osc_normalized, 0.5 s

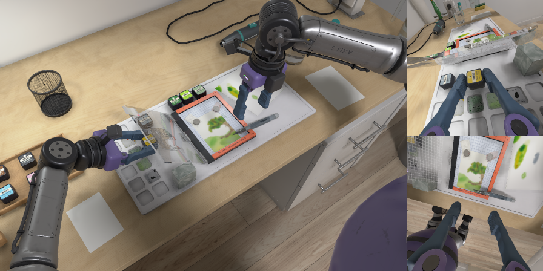R 533 -215 147, 0 10 -99, 0 -99 -10, 57. L 642 5 46, -1 -90 -44, -100 1 0, 31. Camera 204 158 726, 46 -34 -82, -56 -83 3

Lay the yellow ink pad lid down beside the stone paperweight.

[0.088, 0.695, 0.157, 0.155, 0.006, 0.000, 0.07, -0.176, 0.304, 0.244, 0.155, -0.007, 0.000, 0.64]
